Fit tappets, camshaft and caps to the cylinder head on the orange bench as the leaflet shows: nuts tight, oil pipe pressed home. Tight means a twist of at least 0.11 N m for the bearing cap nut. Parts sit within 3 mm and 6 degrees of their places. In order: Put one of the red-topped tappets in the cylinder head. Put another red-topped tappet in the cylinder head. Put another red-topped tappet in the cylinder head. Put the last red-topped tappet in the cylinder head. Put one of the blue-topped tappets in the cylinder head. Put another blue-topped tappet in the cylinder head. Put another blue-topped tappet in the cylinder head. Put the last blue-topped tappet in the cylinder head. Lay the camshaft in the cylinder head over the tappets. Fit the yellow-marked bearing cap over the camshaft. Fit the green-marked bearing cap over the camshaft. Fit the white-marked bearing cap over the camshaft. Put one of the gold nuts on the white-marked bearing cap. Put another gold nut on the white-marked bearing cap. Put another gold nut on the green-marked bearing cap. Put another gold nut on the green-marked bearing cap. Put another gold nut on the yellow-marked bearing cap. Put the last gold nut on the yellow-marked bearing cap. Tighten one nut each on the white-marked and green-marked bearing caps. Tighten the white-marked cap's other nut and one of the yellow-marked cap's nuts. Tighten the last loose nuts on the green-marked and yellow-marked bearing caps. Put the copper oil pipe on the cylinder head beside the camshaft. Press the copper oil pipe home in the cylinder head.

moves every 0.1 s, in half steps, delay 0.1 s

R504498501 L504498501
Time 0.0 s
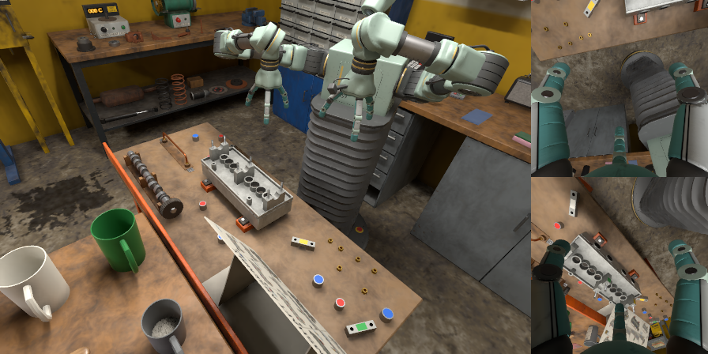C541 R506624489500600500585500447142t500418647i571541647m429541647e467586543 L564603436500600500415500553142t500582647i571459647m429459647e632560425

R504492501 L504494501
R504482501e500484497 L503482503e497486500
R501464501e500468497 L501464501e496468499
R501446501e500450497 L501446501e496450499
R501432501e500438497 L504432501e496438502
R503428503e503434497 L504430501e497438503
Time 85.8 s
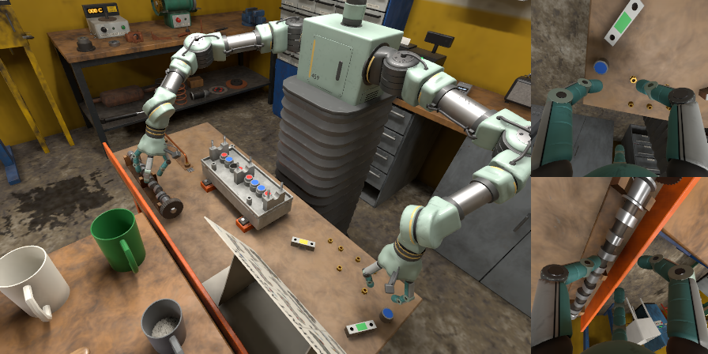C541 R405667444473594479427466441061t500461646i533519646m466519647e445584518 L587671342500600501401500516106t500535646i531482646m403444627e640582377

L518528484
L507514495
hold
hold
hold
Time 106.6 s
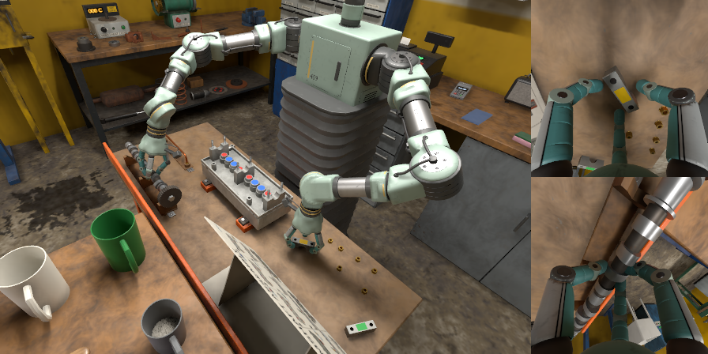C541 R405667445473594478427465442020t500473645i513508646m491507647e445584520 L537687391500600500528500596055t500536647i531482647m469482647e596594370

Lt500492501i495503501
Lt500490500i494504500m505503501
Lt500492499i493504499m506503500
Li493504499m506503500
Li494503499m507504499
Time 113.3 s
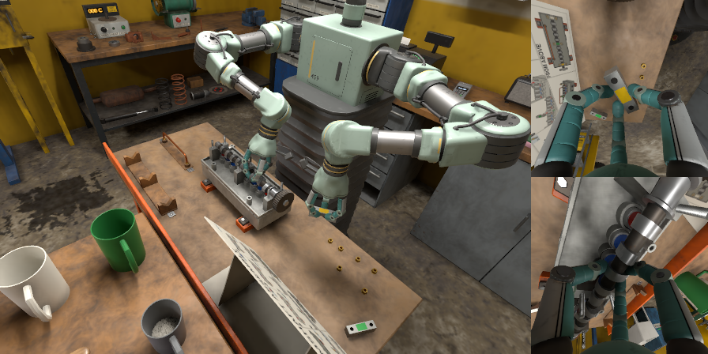C541 R496658435474594479426467441020t500473645i514507646m491507647e461574487 L545644385500600500528500596021t500522647i515491646m487490645e612570368

hold
hold
R502498504t500525488i470483477m530482475
Rt500501500i499500500m501500500
Rt500498500i501500500m499500500
R501498506500500500500t500497500i502501500m498501500
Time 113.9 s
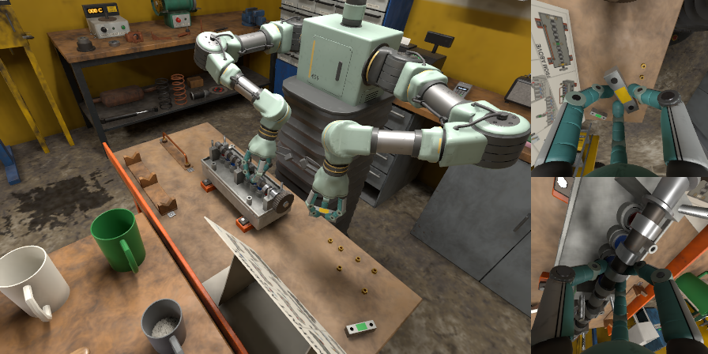C541 R496658435474594479426467441023t500472645i515509647m489508648e460574487 L545644385500600500528500596021t500522647i515491646m487490645e612570368

Rt500497499i502501499m498501499
Rt500492500i510505499m490505499
Rt500488501i517510499m478511498
Rt500492501i515509500m480509499
Rt500498501i508505501m488505500
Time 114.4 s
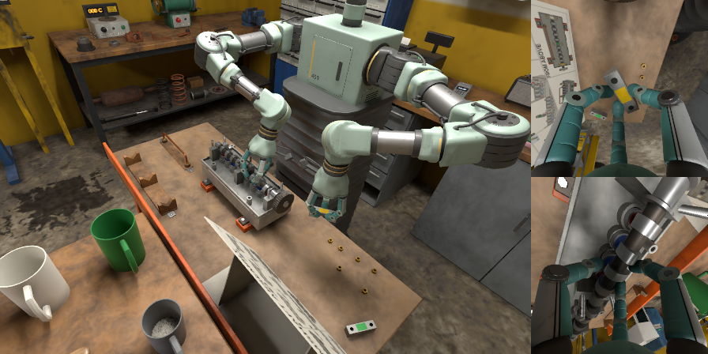C541 R496658435474594479426467441050t500461646i527515646m475515646e460574487 L545644385500600500528500596021t500522647i515491646m487490645e612570368

Rt500503501i502501501m497501501
Rt500505500
hold
Rt500502500
hold
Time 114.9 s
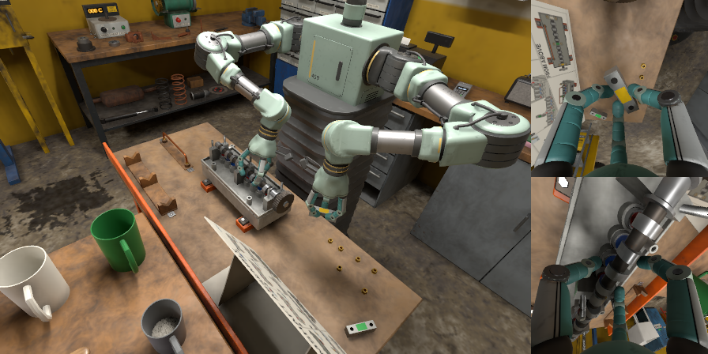C541 R496658436474594479426467441056t500464647i532518647m469518647e460575487 L545644385500600500528500596021t500522647i515491646m487490645e612570368

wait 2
R500476503
R501450506498502499500 L498496506500498500500
R497412513495516496500 L484490520500484500500
R492392529492536491500 L463480540500466500500
R483394553485570480500 L436468567500442500500
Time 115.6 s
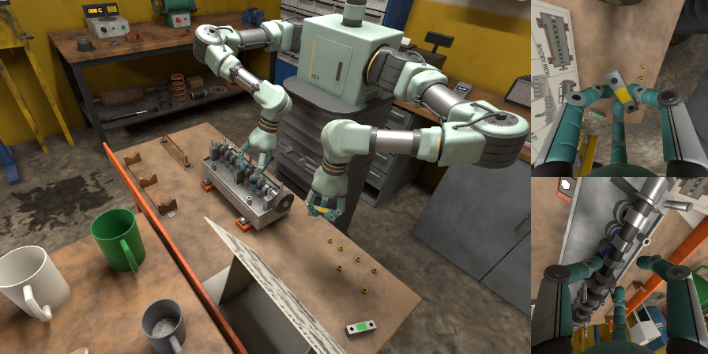C541 R496647437474594479421467448056t500464647i532518647m469518647e459567490 L543643387500600500520500598021t500522647i515491646m487490645e609570368

R474412574480600474500 L414458588500424500500
R470442589477620468500 L396452604502408501500
R469464590477628468500 L390454612502402501500
R470486591479630468500e457556589 L396472604502404501500
R471496590483630471500e460564591 L412496591502416501500e375522528
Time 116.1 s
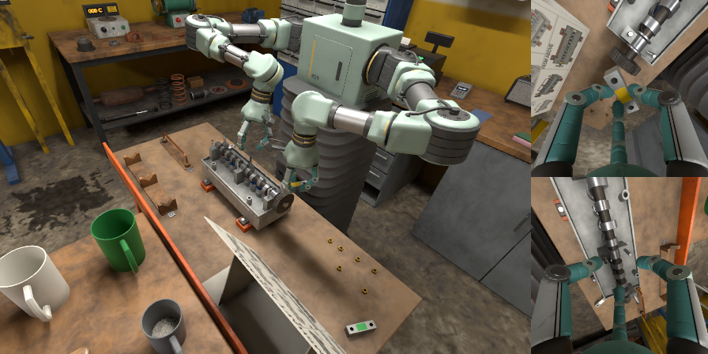C541 R490635454480596483405485527056t500464647i532518647m469518647e449568508 L522635407499600501459499591021t500522647i515491646m487490645e582570369

R473506591484630472500 L443522562502442501500
R473508591484632475500 L471534533502468501500
R474514590486632476500 L493530512
R474518590488632477500 L502520504
R471516587489632478500
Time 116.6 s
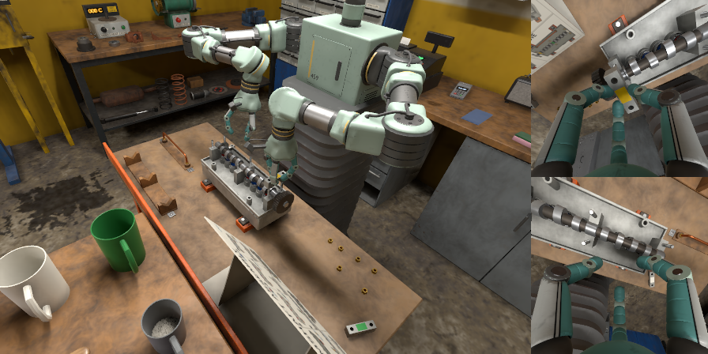C541 R484637473486598489467506594056t500464647i532518647m469518647e443582528 L515641415499600502437498578021t500522647i515491646m487490645e571575372

R467516586491634480500 L502500501
R464518584492634481500e504564613
R464520584494634482500
R465524585495632483500
R465530585497632485500
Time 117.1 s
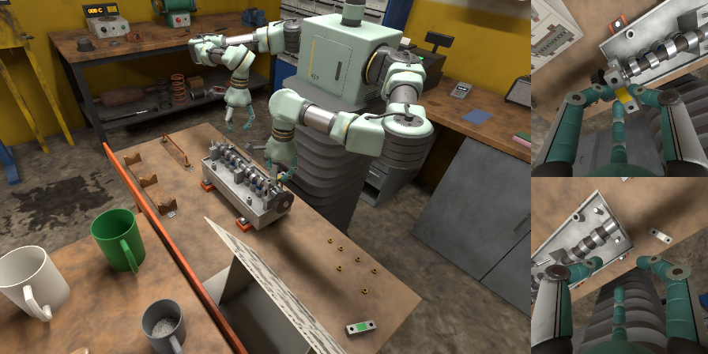C541 R476642491492599494561510579056t500464647i532518647m469518647e444595552 L514641415499600502437498578021t500522647i515491646m487490645e571576372

R469540590498634486500
R472554593500634487500
R477578592502632488500
R481600587503624490500
R489616571503598493500
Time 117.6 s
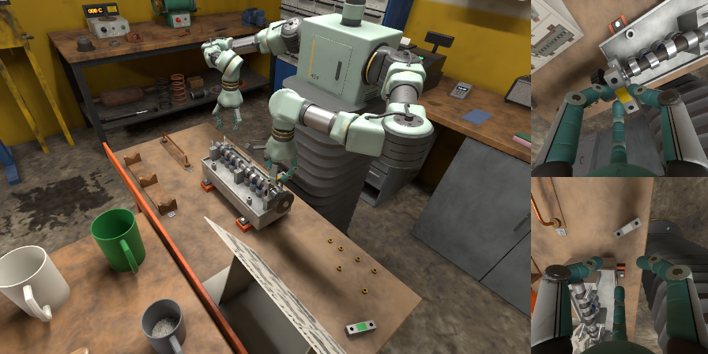C541 R470655509499600498600501494056t500464647i532518647m469518647e454605578 L514641415499600502437498578021t500522647i515491646m487490645e571576372

R494620552504568495500
R500602528503536500500
R503578512502516501500
R503544503
hold
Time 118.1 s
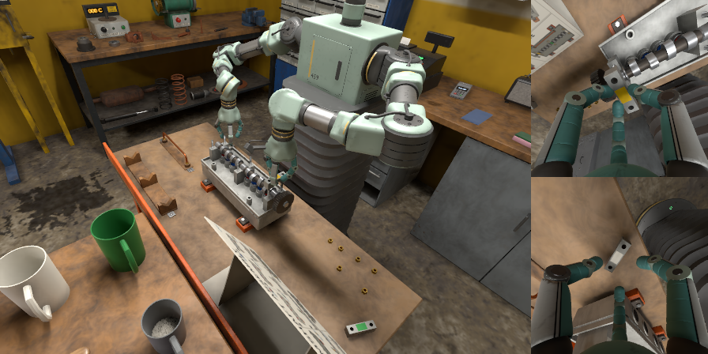C541 R469676516500600500593500464056t500464647i532518647m469518647e462613586 L514641415499600502437498578021t500522647i515491646m487490645e571576372

hold
R503498500500500500500
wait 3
L503498500
R504496495 L504498498
L505498497
hold
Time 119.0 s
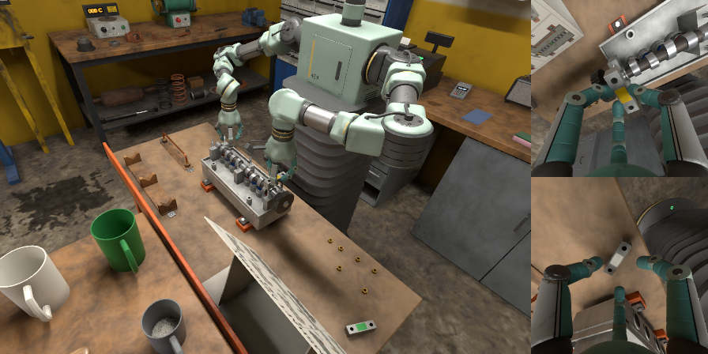C541 R469676516500600500593500464056t500464647i532518647m469518647e462614585 L514641415499600502437498578021t500522647i515491646m487490645e572576372

L504498498
hold
hold
L502506501502498501500
L502516501504496501500
L503520500
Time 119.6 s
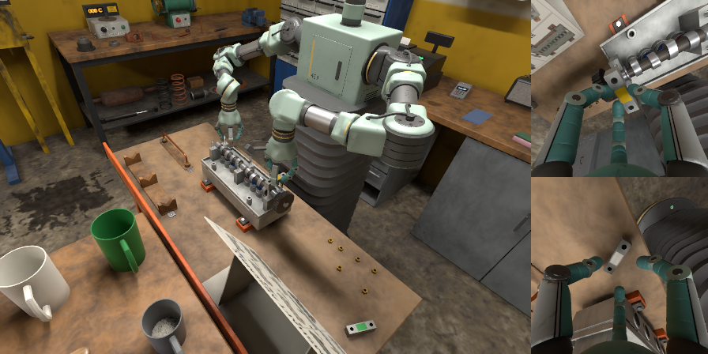C541 R469676516500600500593500464056t500464647i532518647m469518647e462614585 L515642415498600502437497577021t500522647i515491646m487490645e572577372

L503520500
L503524500
L503530503
L503536503
L504536501
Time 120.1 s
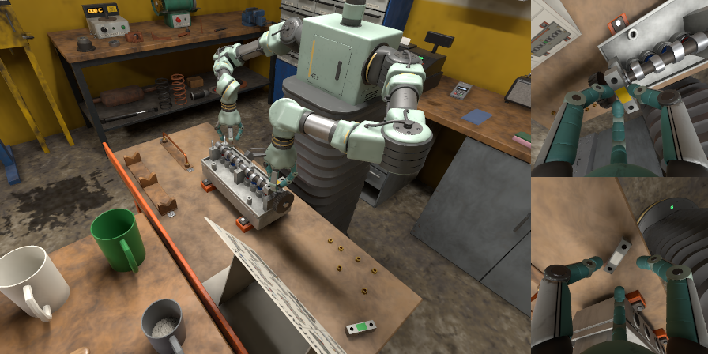C541 R469676516500600500593500464056t500464647i532518647m469518647e462614585 L515648415498600504436496577021t500522647i515491646m487490645e572581372

L503524500
hold
hold
hold
Lt500509500i504498499m496498499
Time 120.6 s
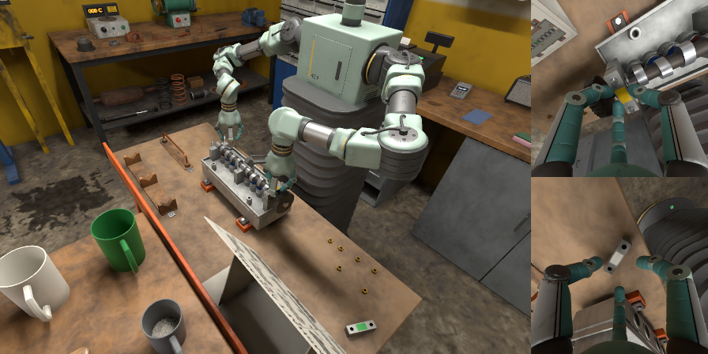C541 R469676516500600500593500464056t500464647i532518647m469518647e462614585 L515652415498600504436496577021t500522647i515491646m487490645e572583372

Lt500507499
Lt500506498i504497499
Lt500505500i505497500m495497500
Lt500502501i507496501m493497501
Li507496502m491497502
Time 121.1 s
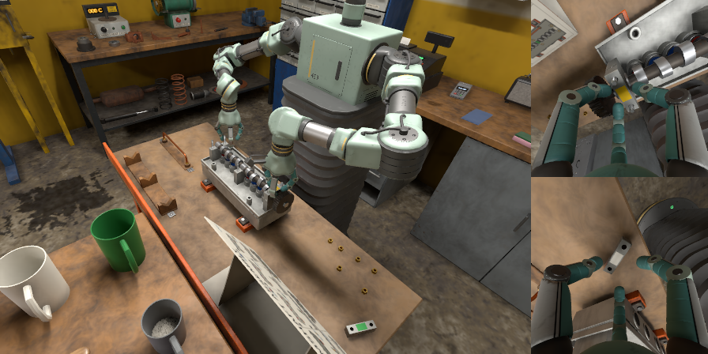C541 R469676516500600500593500464056t500464647i532518647m469518647e462614585 L515652415498600504436496577034t500531646i520488645m482488644e572583372

hold
Lt500499500
Li501500500
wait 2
L503474500t500506500i505497500m494497500
L507450495500494500500
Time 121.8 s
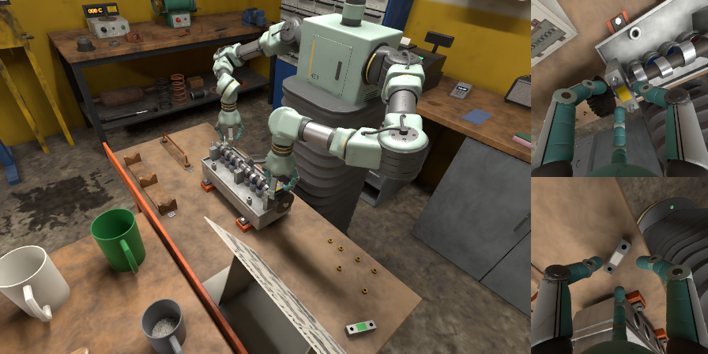C541 R469676516500600500593500464056t500464647i532518647m469518647e462614585 L515652415498600504436496577044t500531647i526485646m474485646e572583372

L520426472500474500500
L538426443498448499500t500501500
L560456410500418497500
L576498384500398497500
L585534368501384496500
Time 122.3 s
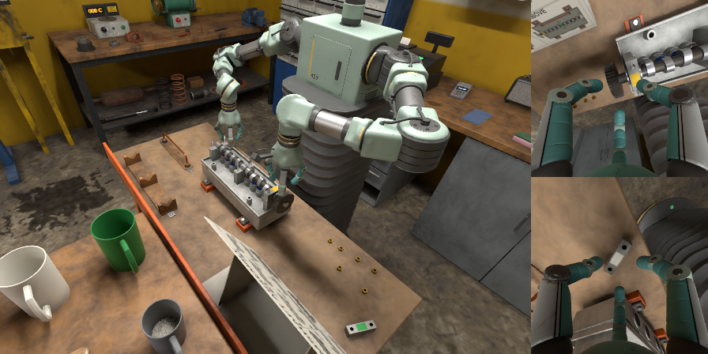C541 R469676516500600500593500464056t500464647i532518647m469518647e462614585 L521640405498600503415497552055t500536647i531482647m469482646e586577369

L588550365501380496500
L588556365501380496500
L585556368498380496500
R502498501 L585556368498382496500
L585554368498380496500
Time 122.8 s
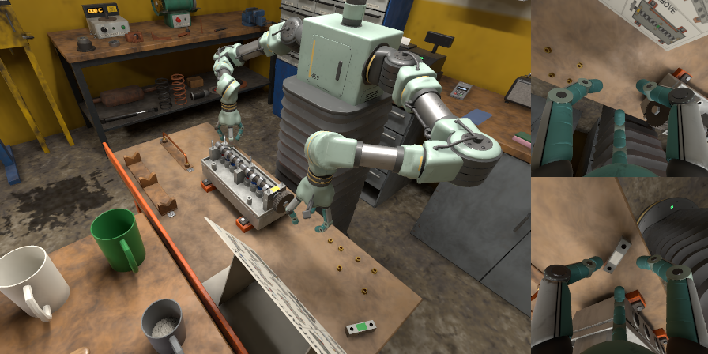C541 R470676515500600500593500464056t500464647i532518647m469518647e462614585 L538651376499600502405500468055t500536647i531482647m469482646e611584369

L585554368498380496500
L585554368497380497500
L585556368497382497500
L584556370497382497500
L579556379497390497500
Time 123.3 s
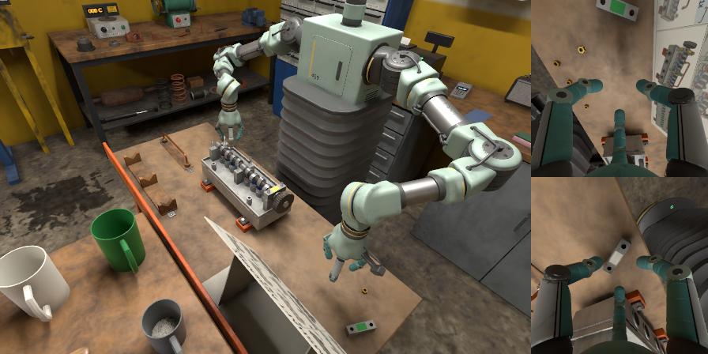C541 R470676515500600500593500464056t500464647i532518647m469518647e462614585 L556663347500600502464501407055t500536647i531482647m469482646e621589371

L571554393497402497500
L550552425497430497500
L531548455497458500500
L514532483497482500500
L507514495
